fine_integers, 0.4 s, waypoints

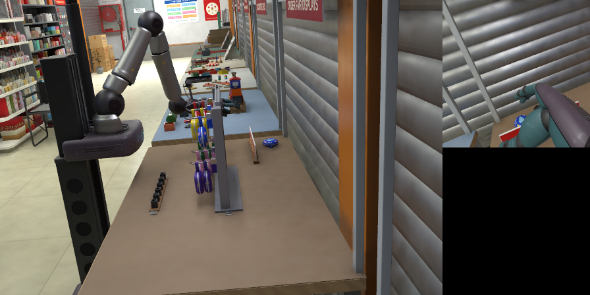R 513 268 192, 60 66 -45, 80 -54 27, 84, tips 15 -3 124, 24 96 126, 6 96 126, -10 41 66, -22 39 59. Base. Camera 493 -1650 617, -1 95 -30, 100 -1 -9
51342,26808,19169,-20816,-13261,-14589,8396,1501,-274,12444,2381,9638,12569,616,9606,12553,-961,4061,6551,-2153,3922,5943,0,0,0

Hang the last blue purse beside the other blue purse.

56550,26998,17688,-17436,-21396,-11771,8364,1506,-272,12447,2376,9640,12570,612,9621,12553,-962,4051,6479,-2128,3918,5884,-2,2,-1
